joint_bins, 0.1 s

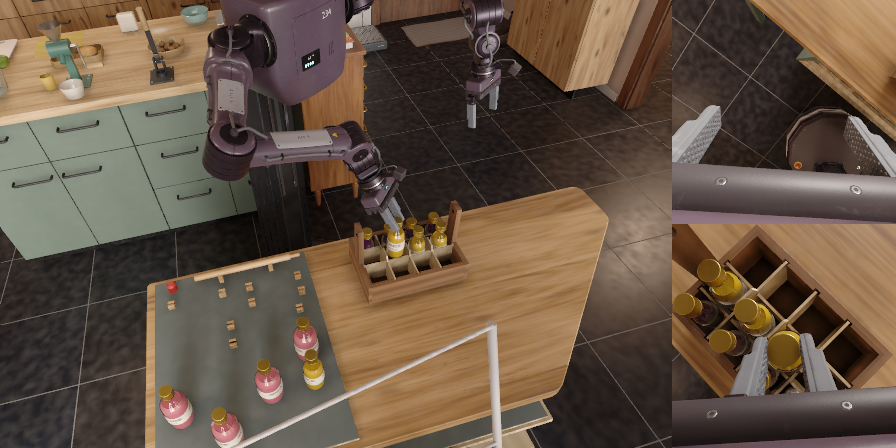R joints 77 47 -104 117 -50 -40 -49, 475 -114 185, 48 13 -87, 26 -97 0, 27. L joints 116 65 -123 112 -70 0 -47, 474 314 282, 17 -1 -99, -3 -100 0, 110. Torso joints 891. Base. Camera 947 -859 1070, -48 52 -71, 77 64 -5

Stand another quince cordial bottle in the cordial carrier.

123 127 125 123 138 126 121 0 128 128 128 128 128 128 128 255 128 128 128 128
